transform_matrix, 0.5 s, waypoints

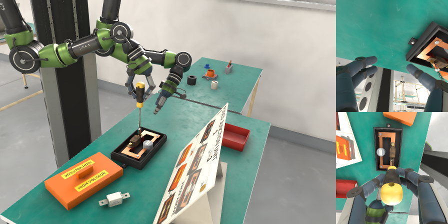R 301 188 231, 2 -1 -100, -73 -69 0, 22, tips 0 -21 145, 12 16 146, -12 20 145. L 217 311 102, -26 -31 -91, 78 -63 0, 60, tips 0 39 137, 12 -38 139, -12 -38 139. Base. Camera 1154 -188 685, -75 44 -49, 48 87 6
right matrix: 0.686 -0.728 0.018 0.301 -0.727 -0.686 -0.013 0.188 0.022 -0.004 -1.000 0.231; gripper: 0.022; thumb: 0.000 -0.021 0.145; index: 0.012 0.016 0.146; middle: -0.012 0.020 0.145
left matrix: 0.574 0.777 -0.258 0.217 0.711 -0.630 -0.313 0.311 -0.405 -0.004 -0.914 0.102; gripper: 0.060; thumb: 0.000 0.039 0.137; index: 0.012 -0.038 0.139; middle: -0.012 -0.038 0.139
base: 0.000 0.000 0.000

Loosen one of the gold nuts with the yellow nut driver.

right matrix: -0.436 -0.900 -0.005 0.298 -0.900 0.435 -0.023 0.188 0.023 -0.006 -1.000 0.234; gripper: 0.007; thumb: 0.000 0.005 0.134; index: 0.012 -0.006 0.136; middle: -0.012 -0.005 0.134
left matrix: 0.575 0.777 -0.257 0.217 0.711 -0.630 -0.313 0.311 -0.405 -0.003 -0.914 0.102; gripper: 0.059
